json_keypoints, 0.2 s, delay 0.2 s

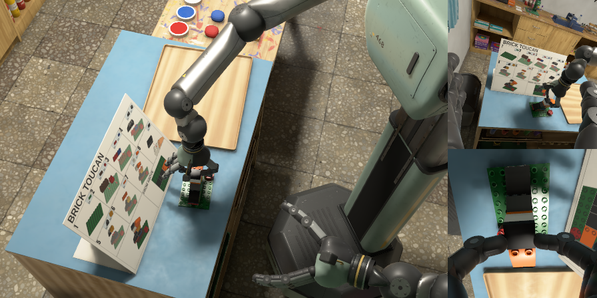R 562 -121 879, 0 2 -100, 90 -43 -1, 25, tips 0 -24 129, 23 88 140, 0 19 130, -23 88 140. L 510 288 1266, 70 -67 -24, -61 -74 26, 126, tips 0 76 145, 23 -74 147, 0 -74 147, -23 -74 147. Base. Camera 733 586 2166, -18 -50 -85, -95 32 2
{"right": {"points": [561.8, -122.5, 999.2, 541.5, -110.6, 879.3, 582.5, -130.4, 879.1], "thumb": [0.0, -24.3, 128.7], "index": [23.0, 88.0, 140.0], "middle": [0.0, 18.9, 129.6], "ring": [-23.0, 88.0, 140.1]}, "left": {"points": [425.4, 368.3, 1295.0, 464.9, 233.8, 1284.7, 554.7, 342.6, 1246.5], "thumb": [0.0, 75.8, 144.9], "index": [23.0, -74.1, 146.5], "middle": [0.0, -74.1, 146.5], "ring": [-23.0, -74.1, 146.5]}, "base": [0.0, 0.0, 0.000]}

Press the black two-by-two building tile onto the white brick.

{"right": {"points": [561.6, -123.2, 1004.2, 539.3, -110.6, 884.4, 584.2, -132.3, 884.1], "thumb": [0.0, -26.4, 128.7], "index": [23.0, 87.3, 141.4], "middle": [0.0, 20.9, 129.5], "ring": [-23.0, 87.9, 140.2]}, "left": {"points": [426.2, 368.1, 1294.8, 465.7, 233.7, 1284.4, 555.5, 342.4, 1246.4]}}
